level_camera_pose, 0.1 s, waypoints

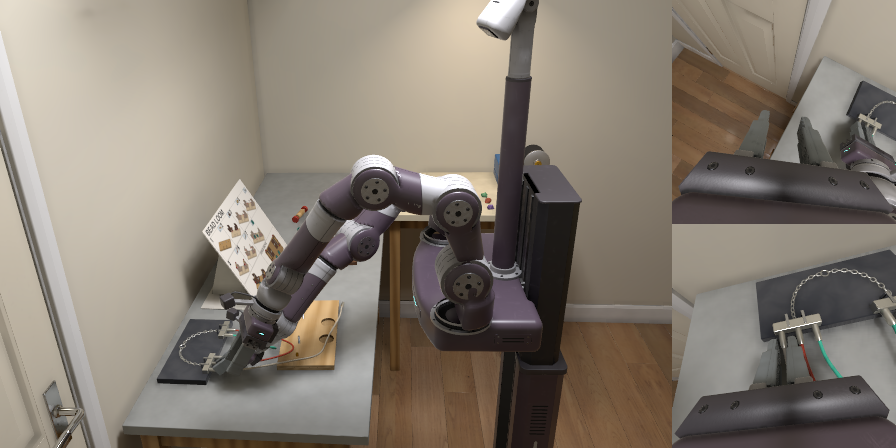R -335 984 1259, -75 65 12, 15 0 99, 13. L -251 814 1052, -54 82 -18, -23 6 97, 41. Base. Camera 1021, -2 43 90, 100 4 0
R416746565425565512515500599013 L437704513446582482477506597041 B500500500

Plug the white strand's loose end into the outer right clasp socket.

R419739566426566511515500599013 L437704513446582483477505597041
